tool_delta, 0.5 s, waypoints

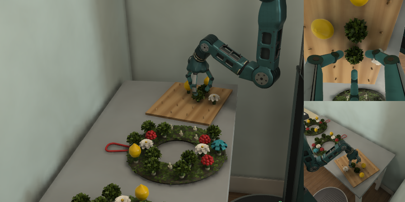R 160 769 1607, 0 100 -1, 61 0 -79, 61, tips 0 -39 152, 34 19 152, -34 19 152. Base. Camera 1695, -3 45 89, 100 7 0

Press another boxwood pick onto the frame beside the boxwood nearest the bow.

R500500526500500500499t500501500i500500500m500500500 B500500500
